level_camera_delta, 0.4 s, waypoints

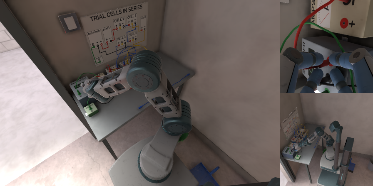R -306 568 528, -43 64 64, -23 61 -76, 23, tips 0 -20 157, 20 0 158, 0 22 158, -21 0 158. Base. Head -34 50. Camera 696, 0 77 64, 100 0 0

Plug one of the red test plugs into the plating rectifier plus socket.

R524472471484520511504t500499501i501500500m500502500r499500500 B500500500
